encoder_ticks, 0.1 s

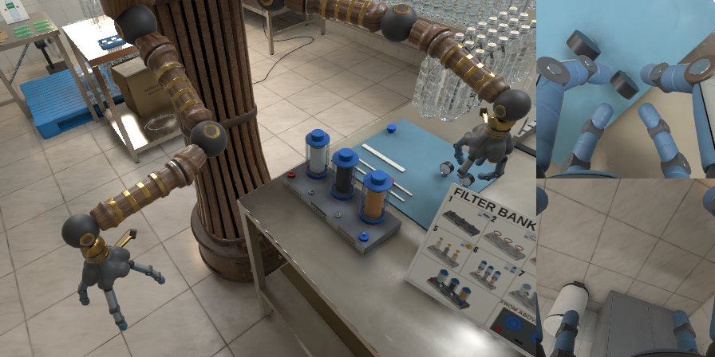R joints -17 58 89 89 -58 -91 -62, 625 -553 -7, 0 0 -100, 99 -17 0, 195, tips 0 -110 179, 109 0 179, 0 109 179, -109 0 179. L joints 40 84 -105 39 91 -87 -80, 801 577 98, -19 13 -97, -15 98 16, 52, tips 0 36 179, 35 0 178, 0 -36 179, -36 0 179. Torso joints 430. Base. Camera 1322 -325 924, -68 26 -69, 43 90 -8
1859,2712,3057,3065,1390,1016,1340,195,0,-110,179,109,0,179,0,109,179,-109,0,179,2501,3006,853,2497,3078,1062,1139,52,0,36,179,35,0,178,0,-36,179,-36,0,179,430,0,0,2048

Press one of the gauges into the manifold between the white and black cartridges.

1859,2712,3057,3065,1390,1016,1340,195,0,-110,179,109,0,179,0,109,179,-109,0,179,2504,3008,852,2505,3076,1066,1145,51,0,35,179,36,-1,179,0,-35,179,-36,1,179,430,0,0,2048
